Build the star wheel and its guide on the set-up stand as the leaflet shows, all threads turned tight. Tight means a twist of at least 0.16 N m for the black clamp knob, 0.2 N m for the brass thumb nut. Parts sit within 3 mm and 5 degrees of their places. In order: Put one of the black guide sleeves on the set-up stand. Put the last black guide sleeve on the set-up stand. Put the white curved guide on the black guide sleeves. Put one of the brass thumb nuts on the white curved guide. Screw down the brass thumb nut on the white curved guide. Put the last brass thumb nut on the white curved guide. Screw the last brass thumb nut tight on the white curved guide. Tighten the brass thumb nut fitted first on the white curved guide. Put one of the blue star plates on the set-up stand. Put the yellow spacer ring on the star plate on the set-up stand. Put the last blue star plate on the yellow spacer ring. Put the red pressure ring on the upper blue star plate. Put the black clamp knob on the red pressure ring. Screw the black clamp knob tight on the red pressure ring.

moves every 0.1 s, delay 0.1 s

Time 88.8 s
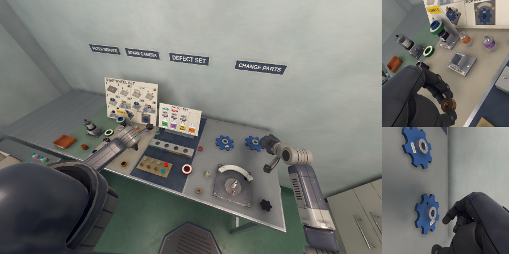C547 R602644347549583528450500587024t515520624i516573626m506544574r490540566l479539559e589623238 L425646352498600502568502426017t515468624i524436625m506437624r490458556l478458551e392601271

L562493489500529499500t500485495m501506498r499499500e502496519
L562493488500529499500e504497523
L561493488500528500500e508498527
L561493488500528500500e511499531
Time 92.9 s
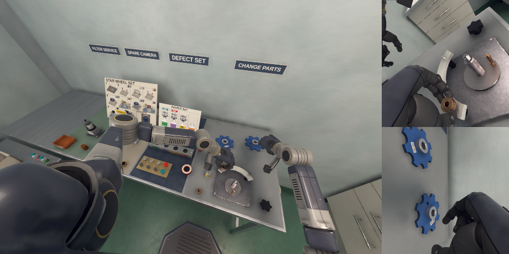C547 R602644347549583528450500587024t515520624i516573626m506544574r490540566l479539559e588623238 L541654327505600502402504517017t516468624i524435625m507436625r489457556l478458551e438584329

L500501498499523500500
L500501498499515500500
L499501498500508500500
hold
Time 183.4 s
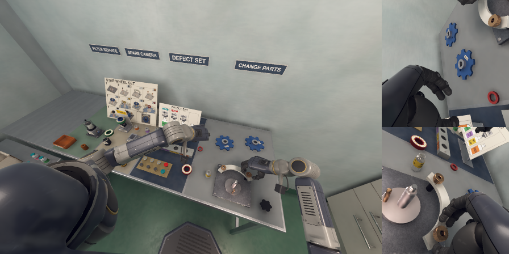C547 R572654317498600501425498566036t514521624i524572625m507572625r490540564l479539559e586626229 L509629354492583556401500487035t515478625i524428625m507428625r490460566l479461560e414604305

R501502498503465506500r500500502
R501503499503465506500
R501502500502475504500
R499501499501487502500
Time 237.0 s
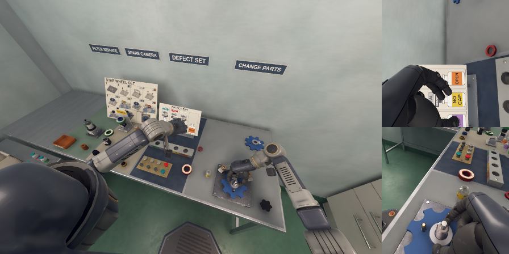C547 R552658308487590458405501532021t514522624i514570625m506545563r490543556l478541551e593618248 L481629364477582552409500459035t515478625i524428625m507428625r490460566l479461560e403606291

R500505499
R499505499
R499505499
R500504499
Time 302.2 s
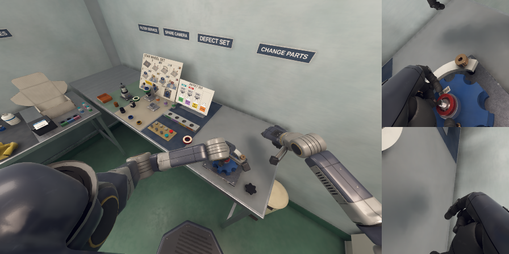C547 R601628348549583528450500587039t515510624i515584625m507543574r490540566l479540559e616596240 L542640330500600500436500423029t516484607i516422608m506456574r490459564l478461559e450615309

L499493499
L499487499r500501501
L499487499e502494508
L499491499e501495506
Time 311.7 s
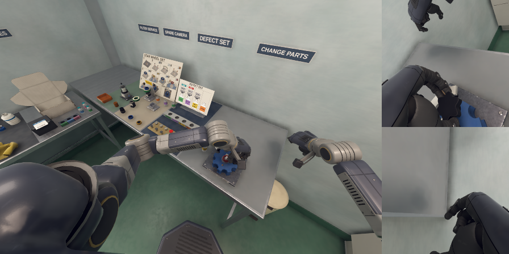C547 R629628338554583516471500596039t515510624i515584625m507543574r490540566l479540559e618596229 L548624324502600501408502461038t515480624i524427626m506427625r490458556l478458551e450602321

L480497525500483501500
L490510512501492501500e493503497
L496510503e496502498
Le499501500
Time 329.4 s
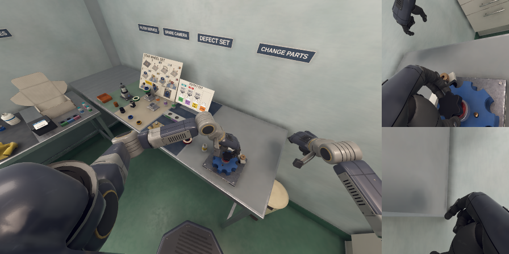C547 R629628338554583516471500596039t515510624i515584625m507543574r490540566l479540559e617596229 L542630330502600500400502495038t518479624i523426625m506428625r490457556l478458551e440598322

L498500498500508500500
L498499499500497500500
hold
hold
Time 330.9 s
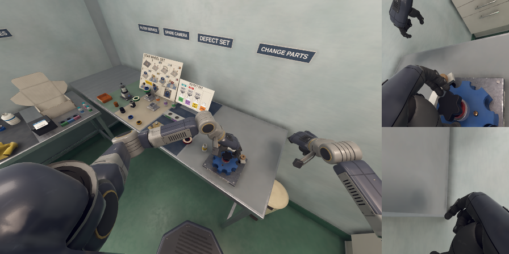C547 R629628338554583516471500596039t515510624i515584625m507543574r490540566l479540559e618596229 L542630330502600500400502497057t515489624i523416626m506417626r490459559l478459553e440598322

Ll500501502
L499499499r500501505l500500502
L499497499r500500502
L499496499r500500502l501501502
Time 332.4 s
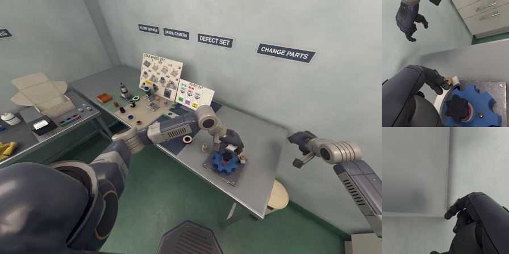C547 R629628338554583516471500596039t515510624i515584625m507543574r490540566l479540559e617596229 L541622330502600500400502497061t515491624i523415626m506416626r490460566l478461560e441595324

L473475514503491491500e469503490
L456483523505485485500e449520471
L446488527506482481500e445533453
L444488528506481480500
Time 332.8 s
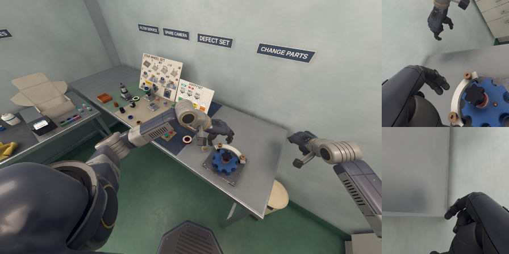C547 R629628338554583516471500596039t515510624i515584625m507543574r490540566l479540559e617595229 L528613338518598508404520482061t515491624i523415626m506416626r490460566l478461560e427598318

L445488529506481481500
L447489528506482482500
L456491524505484484500
L466493518504488488500e499516462
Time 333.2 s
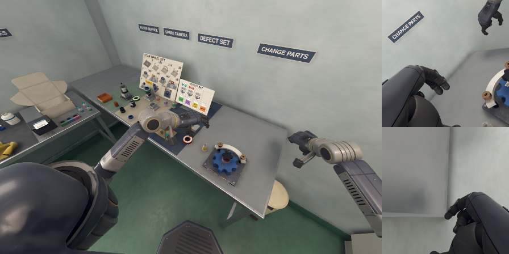C547 R629628339554583516471500596039t515510624i515584625m507543574r490540566l479540559e618595229 L507607351541588524422548460061t515491624i523415626m506416626r490460566l478461560e413614292

L478496511502492493500
L488498506501496497500
L495499502
hold
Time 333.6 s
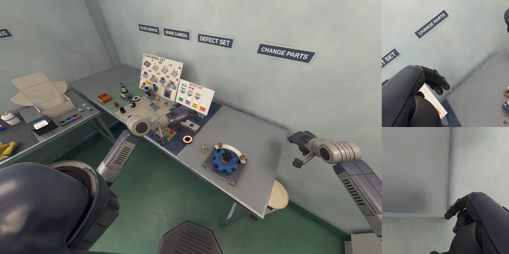C547 R629628339554583516471500596039t515510624i515584625m507543574r490540566l479540559e618596230 L499606356547582531431557454061t515491624i523415626m506416626r490460566l478461560e413619280

L499500499500500500500
hold
hold
hold
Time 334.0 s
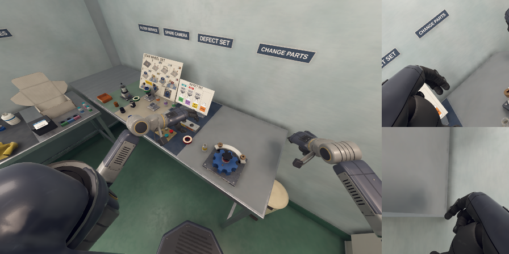C547 R629628339554583516471500596039t515510624i515584625m507543574r490540566l479540559e618596229 L499606356547582531431557454061t515491624i523415626m506416626r490460566l478461560e413619279

hold
hold
hold
hold
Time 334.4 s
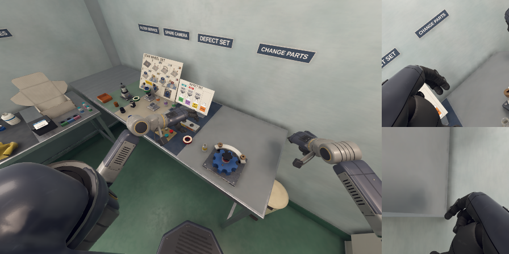C547 R629628339554583516471500596039t515510624i515584625m507543574r490540566l479540559e618596229 L499606356547583531431556454061t515491624i523415626m506416626r490460566l478461560e413619279

done
